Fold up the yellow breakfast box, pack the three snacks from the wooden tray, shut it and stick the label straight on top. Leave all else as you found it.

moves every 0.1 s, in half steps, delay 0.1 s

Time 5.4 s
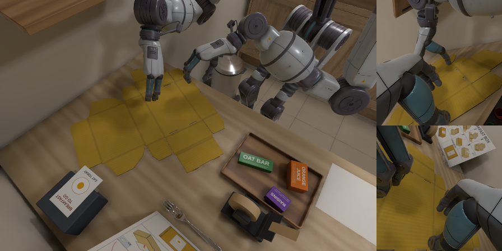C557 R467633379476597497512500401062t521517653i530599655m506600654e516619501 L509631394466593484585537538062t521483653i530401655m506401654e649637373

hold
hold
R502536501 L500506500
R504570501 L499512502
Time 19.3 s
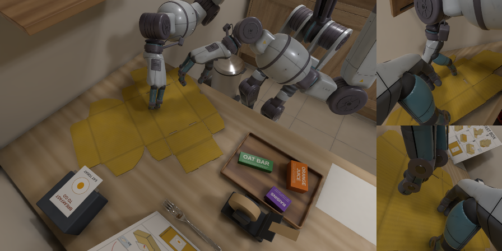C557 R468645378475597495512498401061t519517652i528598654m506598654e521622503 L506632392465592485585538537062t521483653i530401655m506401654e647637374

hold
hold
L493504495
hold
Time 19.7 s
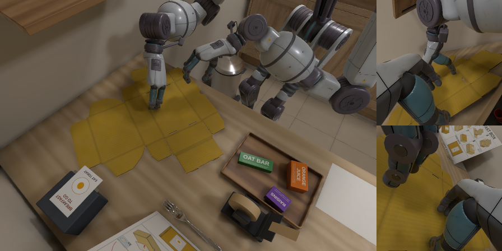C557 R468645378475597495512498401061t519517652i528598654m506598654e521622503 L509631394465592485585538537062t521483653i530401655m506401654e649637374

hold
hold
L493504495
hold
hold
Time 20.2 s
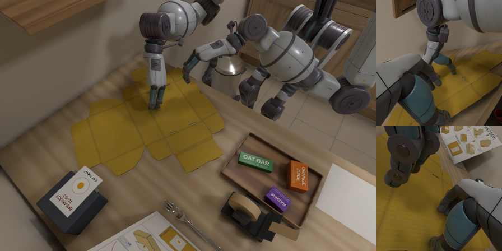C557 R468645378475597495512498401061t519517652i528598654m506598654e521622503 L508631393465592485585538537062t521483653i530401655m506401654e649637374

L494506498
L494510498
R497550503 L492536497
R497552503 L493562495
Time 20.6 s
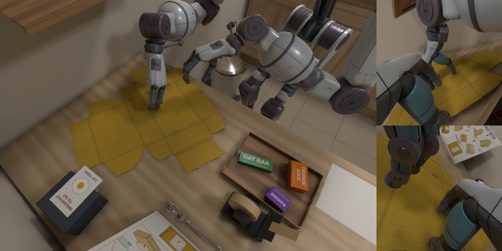C557 R468645378475597495512498401061t519517652i528598654m506598654e521622503 L508632393465592485585538537062t521483653i530401655m506401654e649637374

L493558495
R496554505 L495534496
L492518497
L494518498
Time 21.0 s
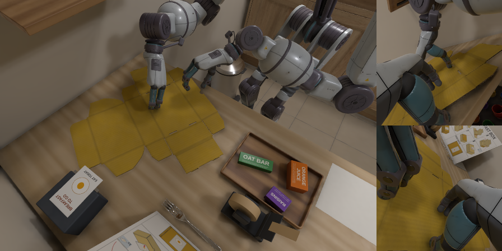C557 R468645378475597495512498401061t519517652i528598654m506598654e521622503 L508641393465592485585538537061t521483653i530401655m506401654e653637375

L492518497e502500494
R497554503 L493518495
Lt501503501
Lt501504501
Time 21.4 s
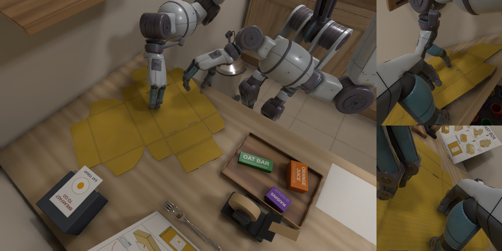C557 R469645379475597495512498401061t518517652i528599654m506598654e521622504 L508641394466593485585537537059t521480653i530401655m506401654e653637375

L489516494t502505501
L484512492
L479510488t502505500
L475508487t502504500
L475508487
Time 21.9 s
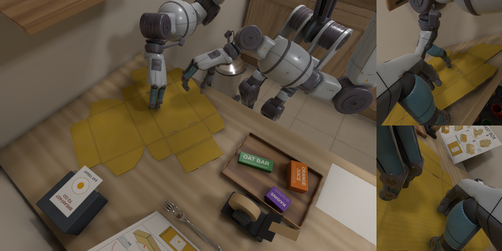C557 R469645379475597495512498401061t518517652i528599654m506598654e521622504 L507640393466593485585537537063t521485653i530401655m506401654e651637374

L477508487t501500500
L479508488
L483506489t500498500
Lt500496500
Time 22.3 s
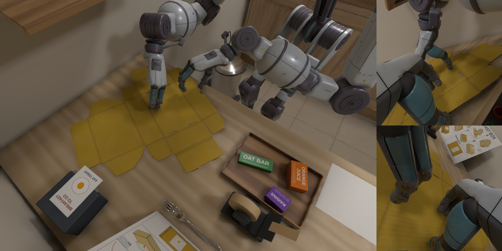C557 R469645379475597495512498401061t518517652i528599654m506598654e521622504 L504640391466593485585537537067t522488653i530401655m506401654e648637374

Lt499493500
Lt499491500
Lt499490500
Lt499489500
Lt499488500
L493510495t499487500
L494510498t499486500
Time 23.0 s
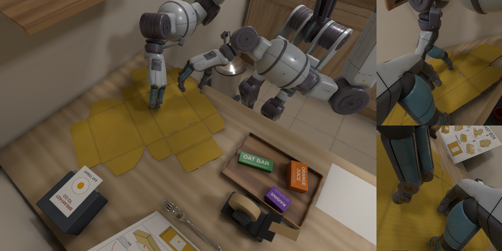C557 R469645379475597495512498401061t518517652i528599654m506598654e521622504 L504640391466593485585537537068t522489653i530401655m506401654e648637374

L494506498t499486500
L491500495t499487500
L488494491t499487499
L488490491
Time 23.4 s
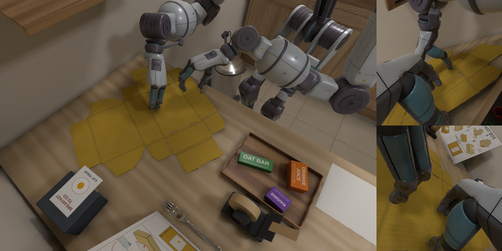C557 R469645379475597495512498401061t518517652i528599654m506598654e521622504 L504640392466593485585537537063t521485654i530401655m506401654e649637374

L486488491
L483484489
L479482488t500488499
L478480485
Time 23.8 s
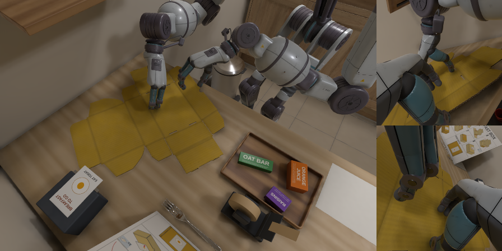C557 R469645379475597495512498401061t518517652i528599654m506598654e521622504 L504636391466593485585538537063t521484654i530401655m506401654e647637374

L476480485
L472478483t500487499e471496487
L469476485t500503500e465494485
L472474483t500509500
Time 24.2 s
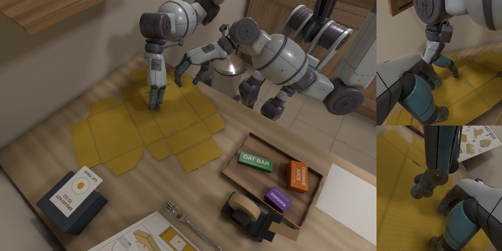C557 R468645378475597495512498401061t519517652i528598654m506598654e521622504 L500631389465593485585538537052t521473653i530401655m506401654e642637373

L491492495t500509501
L514514507
L524530515
L523534513
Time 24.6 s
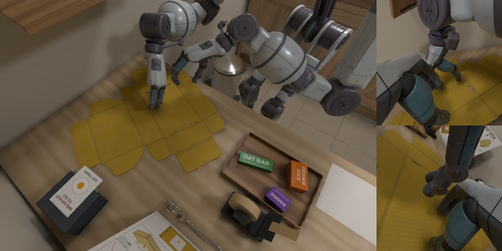C557 R468645378475597495512498401061t519517652i528598654m506598654e521622504 L499629389465592485585538537061t521482654i530401655m506401654e640637372

L530520517
L537502520e535502509
L524496515
L507502505
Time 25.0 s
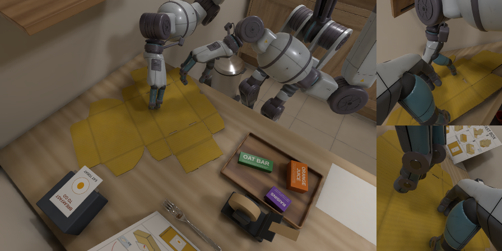C557 R468645378475597495512498401061t519517652i528598654m506598654e521622504 L507632393465592485585539537061t521483654i530401655m506401654e648637374

L494504498
hold
hold
hold
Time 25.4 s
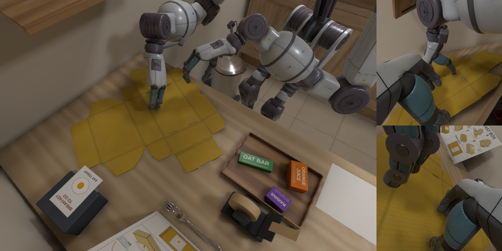C557 R468645378475597495512498401061t519517652i528598654m506598654e521622504 L509631394465592485585538537061t521483654i530401655m506401654e649637375

hold
L494506498
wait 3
L491536495
L489562494
L491558495
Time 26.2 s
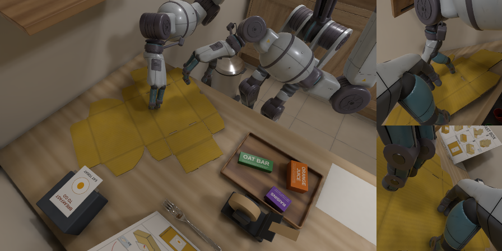C557 R468645378475597495512498401061t519517652i528598654m506598654e521622504 L508635394465592485585538537061t521483654i530401655m506401654e650637375

L492530497
L494516498
L494514498
hold
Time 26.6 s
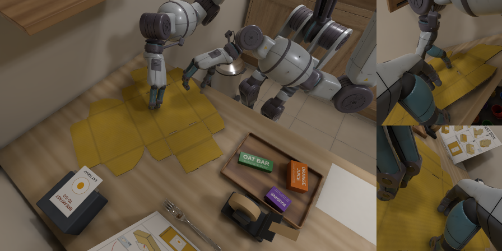C557 R468645378475597495512498401061t519517652i528598654m506598654e521622504 L508640394465592485585538537061t521482654i530401655m506401654e653637376

Lt501501500
hold
Lt501502499
Lt501503499
L488508493
L481506489
L477506487t501502501
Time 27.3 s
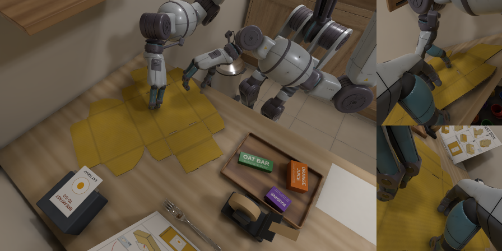C557 R468645378475597495512498401061t518517652i528598654m506598654e521622504 L508641394465593485585538537062t521483652i530401655m506401654e652637376

L477508487t501501501
L479508488
L479508488
Lt500498500
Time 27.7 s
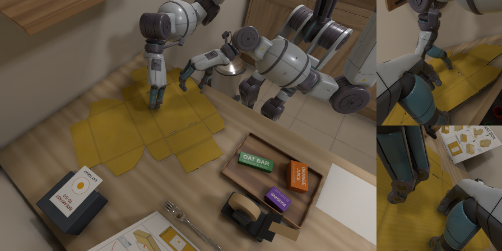C557 R468645378475597495512498401061t518517652i528598654m506598654e521622504 L504640392465593485585538537064t522486653i530401655m506401654e649637375

L488508493
Lt500494500
Lt500493500
Lt500492500
Lt500491500
Lt500490500
L486510491t500489500
L485510488t500488500
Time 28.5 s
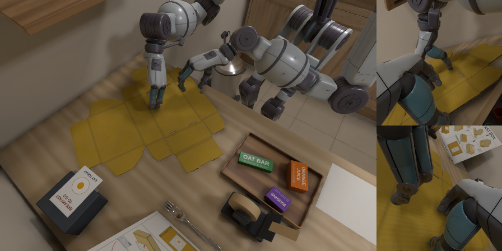C557 R468645378475597495512498401061t518517652i528598654m506598654e521622504 L504640392466593485585537537067t522488653i530401655m506401654e648638375

L485506488t500487500
L485502488t499485500
L484498490t499484500
L486494491t499482499
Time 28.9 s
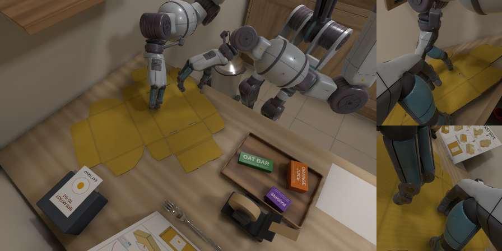C557 R469645379475597495512498401061t518517652i528599654m506598654e521622504 L503640391466593485585537537069t522490654i530401655m506401654e647638375

Lt499480499
Lt499479499
Lt499478498
Lt499477498
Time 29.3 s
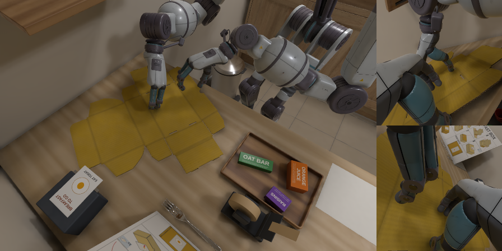C557 R469645379475597495512498401061t518517652i528599654m506598654e521622504 L503638391466593485585537537068t522489654i530401655m506401654e647638375

L485504488t499477498
L483498488t500477497
L479490486t500476497
L476484485t500475497
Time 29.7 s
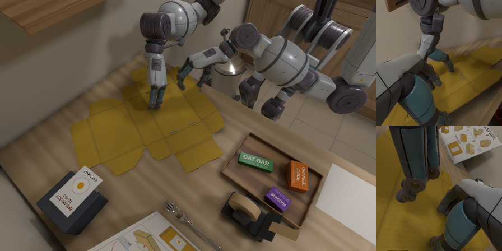C557 R468645379475597495512498401061t518517652i528599654m506598654e521622504 L503637391466593485585537537065t522487653i530401655m506401654e646638375

L473482482
L469482480t500475497
L467482480e474494484
L462482476t500475497
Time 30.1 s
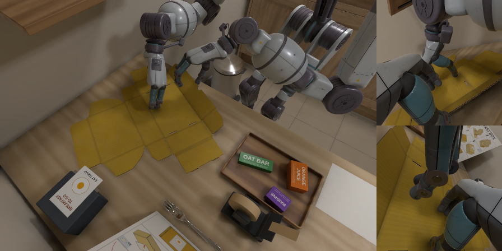C557 R469645379475597495512498401061t518518652i528599654m506598654e521622504 L501631390466593486585537537063t521484653i530401655m506401654e642637374

L460484475
L483502489t500487498
L509518505t500497500
L521532512t501503501
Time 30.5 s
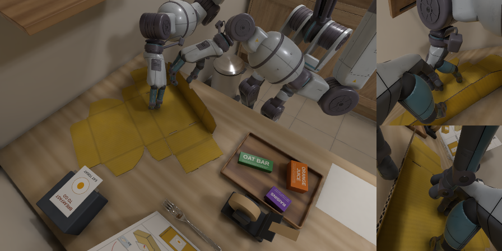C557 R468645378475597495512498401061t519517652i528598654m506598654e521622504 L497628388466593485585537537043t521464651i530401655m506401654e637636372

L521534512t501507502
L531520515t501509502
L537502520t500509501e538502507
L527496514t500509501
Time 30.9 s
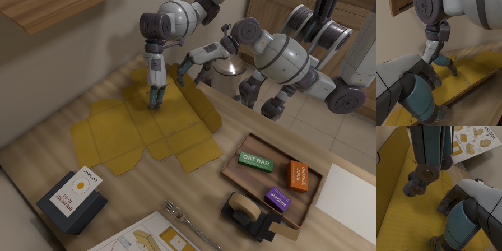C557 R468645378475597495512498401061t519517652i528598654m506598654e521622504 L504632391465592485585538537052t522473653i530401655m506401654e645637375

Lt500508500
L494504498t500506500
hold
L495506496501502498500
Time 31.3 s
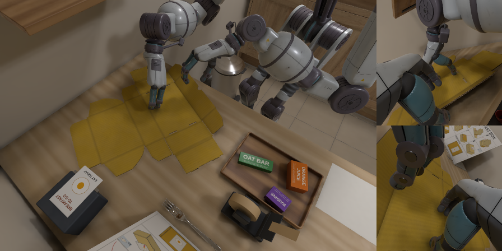C557 R468645378475597495512498401061t519517652i528598654m506598654e521622504 L507631393465592485585538537061t521482653i530401655m506401654e648637375

R496550505 L504514482499514502500
R497546503 L513520469498528506500
R497542503 L521524461499536508500
R497538503 L524522458498536510500
